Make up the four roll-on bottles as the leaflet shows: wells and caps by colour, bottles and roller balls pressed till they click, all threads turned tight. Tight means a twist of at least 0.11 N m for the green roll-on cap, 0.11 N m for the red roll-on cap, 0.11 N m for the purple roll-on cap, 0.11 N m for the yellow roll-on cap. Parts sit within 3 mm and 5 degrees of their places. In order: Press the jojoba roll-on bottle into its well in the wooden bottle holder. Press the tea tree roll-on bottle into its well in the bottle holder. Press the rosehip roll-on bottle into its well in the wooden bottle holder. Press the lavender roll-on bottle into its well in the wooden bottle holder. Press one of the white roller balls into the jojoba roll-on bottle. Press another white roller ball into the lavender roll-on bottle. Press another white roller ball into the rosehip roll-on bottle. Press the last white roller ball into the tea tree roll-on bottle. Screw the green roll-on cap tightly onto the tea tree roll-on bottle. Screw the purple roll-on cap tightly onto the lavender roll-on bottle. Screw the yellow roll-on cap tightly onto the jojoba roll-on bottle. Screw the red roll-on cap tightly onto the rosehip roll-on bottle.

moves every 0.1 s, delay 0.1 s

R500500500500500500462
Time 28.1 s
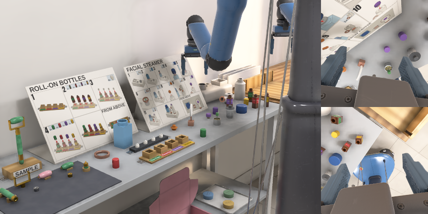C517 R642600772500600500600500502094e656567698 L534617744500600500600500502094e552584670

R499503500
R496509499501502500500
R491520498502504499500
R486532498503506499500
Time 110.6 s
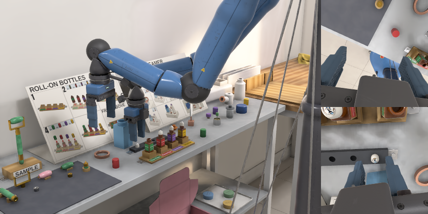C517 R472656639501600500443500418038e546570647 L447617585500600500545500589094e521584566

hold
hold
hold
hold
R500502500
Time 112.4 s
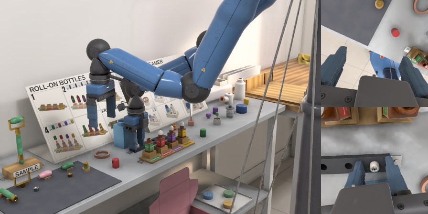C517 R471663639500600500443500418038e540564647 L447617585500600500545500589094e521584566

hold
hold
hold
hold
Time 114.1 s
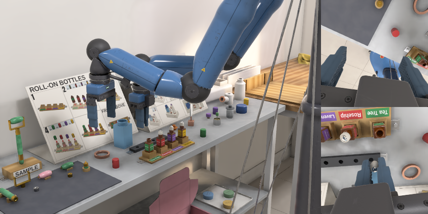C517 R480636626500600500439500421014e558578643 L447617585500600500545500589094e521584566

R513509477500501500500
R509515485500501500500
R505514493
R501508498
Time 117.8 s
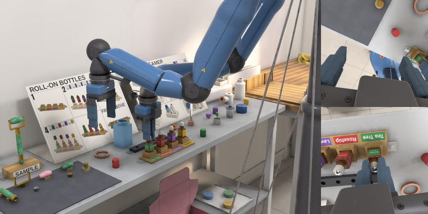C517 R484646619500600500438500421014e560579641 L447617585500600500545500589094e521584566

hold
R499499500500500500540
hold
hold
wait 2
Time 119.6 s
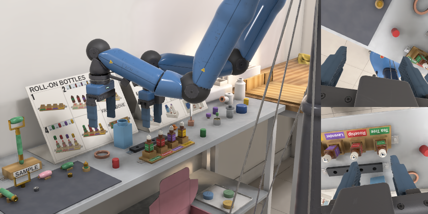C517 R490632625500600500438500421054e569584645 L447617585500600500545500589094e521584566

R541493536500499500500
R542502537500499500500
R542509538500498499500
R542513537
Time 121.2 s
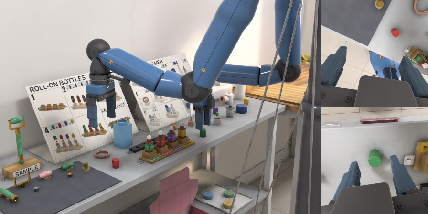C517 R538656672500600500442500418054e615591650 L447617585500600500545500589094e521584566

hold
hold
R500501500
R500504499
R500505499
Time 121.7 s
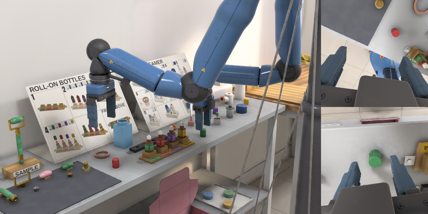C517 R538657672500600500442500419054e615591650 L447617585500600500545500589094e521584566

R500505499
R500505499
R500505499
R500505500
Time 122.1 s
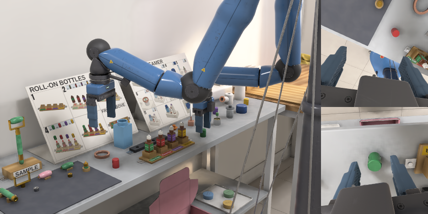C517 R538659672500600500442500419054e615591651 L447617585500600500545500589094e521584566

R500506500
R500506500
R500505500
R500505500
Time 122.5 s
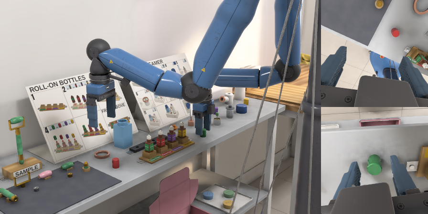C517 R538662672500600500442500419054e614591651 L447617585500600500545500589094e521584566

R501505500
R500504500
hold
hold
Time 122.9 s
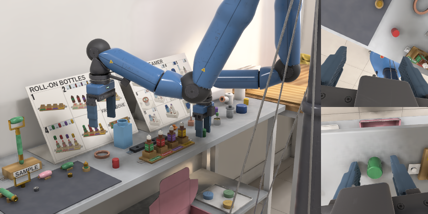C517 R538664672500600500442500419054e614591651 L447617585500600500545500589094e521584566

hold
R501500500500500500460
R501500500500500500460
R500500500500500500460
R500499499500500500460
R500499499500500500465
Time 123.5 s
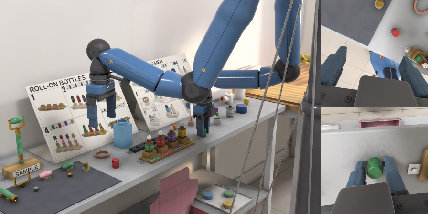C517 R538664672500600500442500419024e614591651 L447617585500600500545500589094e521584566

R500500500
hold
hold
R500496500
R500490500
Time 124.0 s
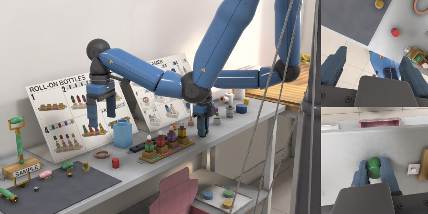C517 R538663672500600500442500419023e614591651 L447617585500600500545500589094e521584566

R499484499
R498480496500499500500
R492474490500497500500
R485467482500494499500
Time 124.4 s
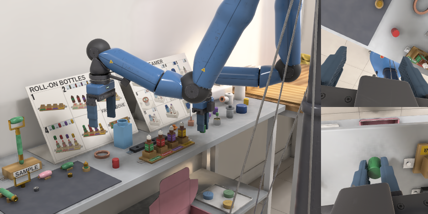C517 R537656670500600500443500418023e614591651 L447617585500600500545500589094e521584566

R478461475499491499500
R473460470499489500500
R468463466499487500500
R464469464500486499500
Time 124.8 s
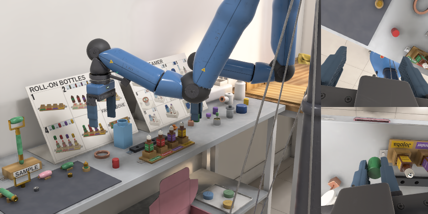C517 R527639659500600500455500410023e604591653 L447617586500600500545500589094e521584566

R461476462500486499500
R458482461499486500500
R456487461499486501500
R455490461499487501500
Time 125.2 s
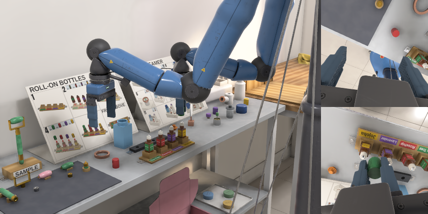C517 R509630642501600500476501403023e584589650 L447617585500600500545500589094e521584566

R456496461499487501500
R457504462500487501500
R463513467500488501500
R471519475499491501500
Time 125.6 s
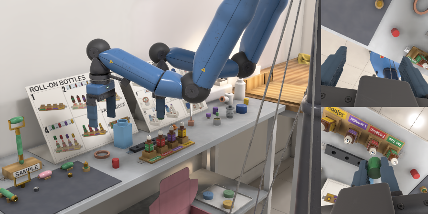C517 R490630625501600501495501400023e565582643 L447617585500600500545500589094e521584566

R482520485499495501500
R492516493500497501500
R498510499
R500504501
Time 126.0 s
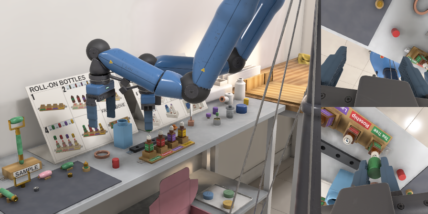C517 R483637619500600500503500400023e560579641 L447617585500600500545500589094e521584566

R500501501
hold
R500500500
R500501500
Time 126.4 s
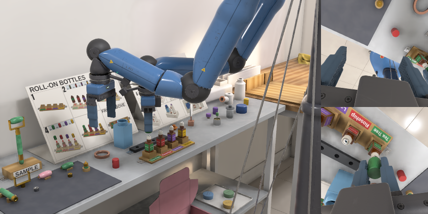C517 R483638620500600500503500400023e561579641 L447617585500600500545500589094e521584566

R500504500
R501507500
R501510500
R500511500
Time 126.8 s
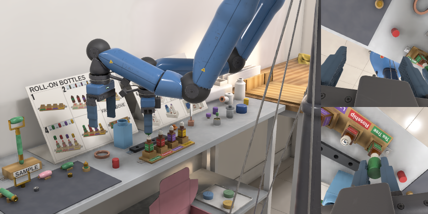C517 R483640619500600500503500400023e560579641 L447617585500600500545500589094e521584566

R500510500
R500509500
R500509500
R500506500499512500500
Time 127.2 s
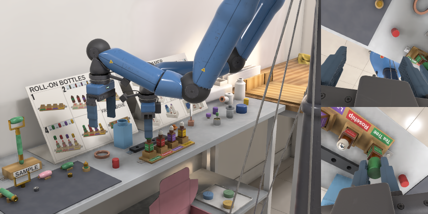C517 R483644619500600500503500400023e560579641 L447617585500600500545500589094e521584566

R500505500499535500500
R500504500500550500500
R499500500501554500500
R500500501500555500500
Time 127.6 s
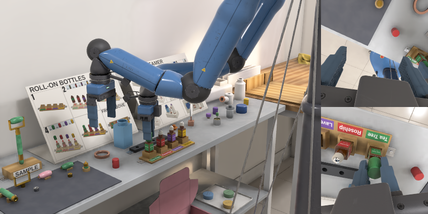C517 R484646619500600500451500413023e560579641 L447617585500600500545500589094e521584566

R500500501500555500500
R500500501500555500500
R500501501500556500500
R500501501500555500500
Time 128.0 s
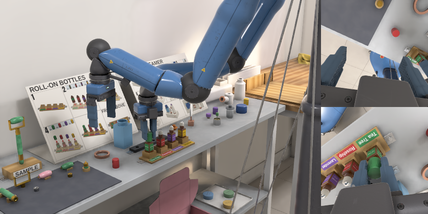C517 R484646619500600500403500478023e560579641 L447617585500600500545500589094e521584566

R500501500500555500500
R500501500500555500500
R500501500500555500500
R500501500500555500500
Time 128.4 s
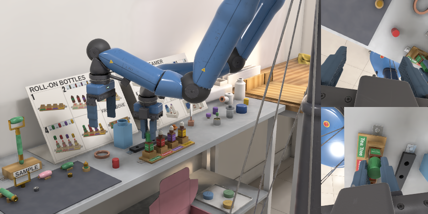C517 R484646619500600500418500557023e560579641 L447617585500600500545500589094e521584566

R500501500500555500500
R500501500500555500500
R500501500500555500500
R500501500500555500500
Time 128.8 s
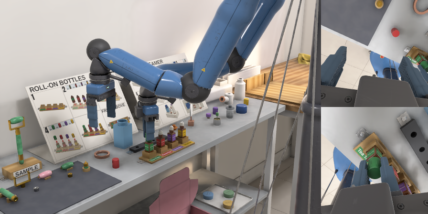C517 R483646619500600500487500599023e560579641 L447617585500600500545500589094e521584566

R500501500500555500500
R500501500500555500500
R500501500500555500500
R500501500500555500500
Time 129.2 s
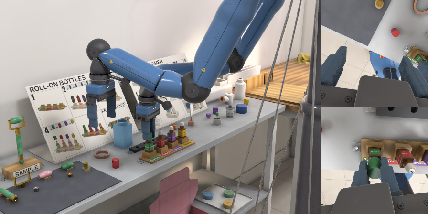C517 R483646619500600500564500576023e560579641 L447617585500600500545500589094e521584566

R500501500500556500500
R500501500500556500500
R500501500500555500500
R500501500500555500500
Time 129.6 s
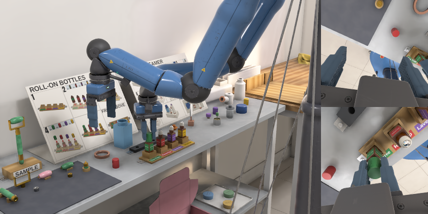C517 R484646619500600500600500503023e560579641 L447617585500600500545500589094e521584566

R500501500500555500500
R499501500500551500500
R499501500500545500500
R499501500500536500500
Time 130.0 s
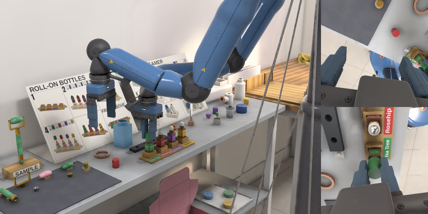C517 R484646619500600500573500432023e560579641 L447617585500600500545500589094e521584566

R499501500500525500500
R499501500500515500500
hold
hold
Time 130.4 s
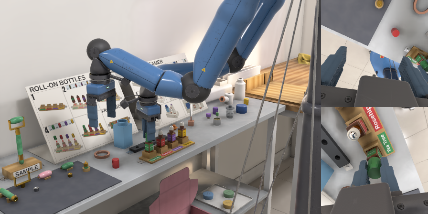C517 R484646619500600500546500411023e560579641 L447617585500600500545500589094e521584566

hold
R500500500500500500500
hold
hold
hold
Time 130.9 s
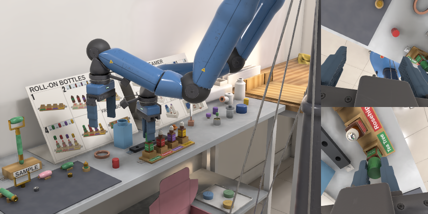C517 R484646619500600500546500411023e560579641 L447617585500600500545500589094e521584566

hold
hold
hold
hold
R500500500500500500510
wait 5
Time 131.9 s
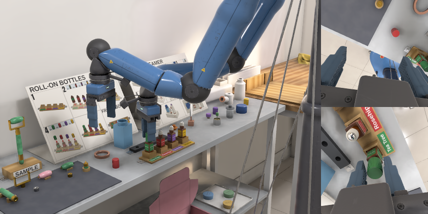C517 R484646619500600500546500411033e560579641 L447617585500600500545500589094e521584566

R500499500500495500500
R500499500500474500500
R500499500500454500500
R500499500500446500500
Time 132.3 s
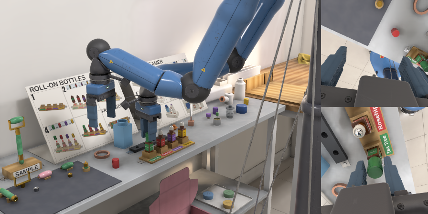C517 R483646619500600500575500434033e560579641 L447617585500600500545500589094e521584566

R500499500500445500500
R500500500500445500500
R501500500500445500500
R501500500500445500500
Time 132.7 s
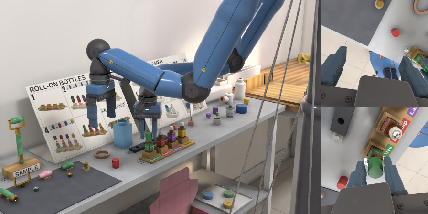C517 R483646619500600500599500511033e560579641 L447617585500600500545500589094e521584566

R500500500500444500500
R500500500500444500500
R500499500500445500500
R500500500500445500500
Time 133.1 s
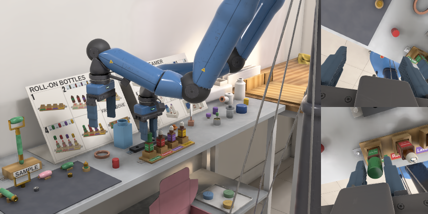C517 R483646619500600500558500581033e560579641 L447617585500600500545500589094e521584566

R500500500500445500500
R501500500500445500500
R501499500500444500500
R500500500500444500500
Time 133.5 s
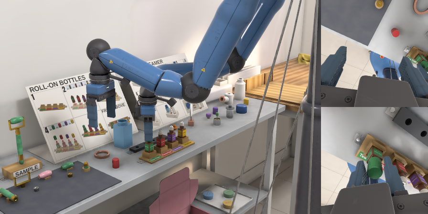C517 R484646619500600500479500598033e560579641 L447617585500600500545500589094e521584566

R500500500500445500500
R500500500500445500500
R500499500500445500500
R500499500500445500500
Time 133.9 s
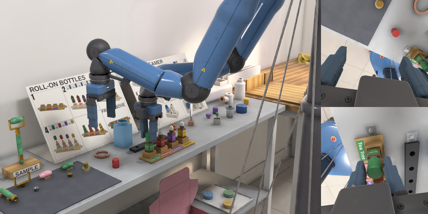C517 R483646619500600500413500550033e560579641 L447617585500600500545500589094e521584566

R500500500500444500500
R500500500500445500500
R500499500500445500500
R501499500500444500500
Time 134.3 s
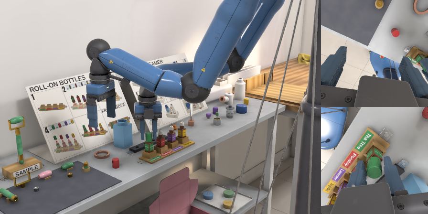C517 R483646619500600500405500469033e560579641 L447617585500600500545500589094e521584566

R501500500500445501500
R500500500500445501500
R500500500500444500500
R500500500500444500500
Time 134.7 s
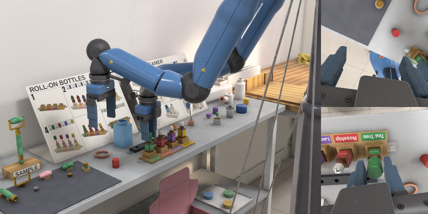C517 R483646619500600500460500408033e560579641 L447617585500600500545500589094e521584566

R500500500500450500500
R500500500500470500500
hold
hold
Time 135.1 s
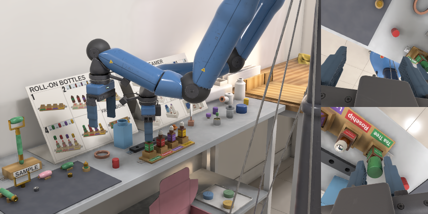C517 R483646619500600500506500400033e560579641 L447617585500600500545500589094e521584566

R501499500500500500467
hold
R500500500
hold
hold
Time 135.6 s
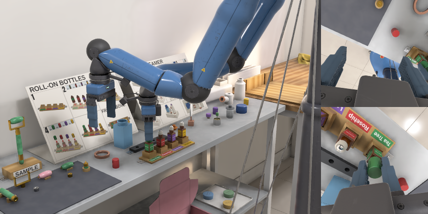C517 R483646619500600500506500400023e560579641 L447617585500600500545500589094e521584566

hold
hold
R500499500500515500500
R500499500500538500500
R500499500500551500500
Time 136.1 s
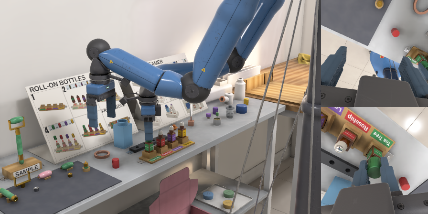C517 R483646619500600500489500401023e560579641 L447617585500600500545500589094e521584566

R500499500500554500500
R500500500500555500500
R500500500500556500500
R500500500500556500500
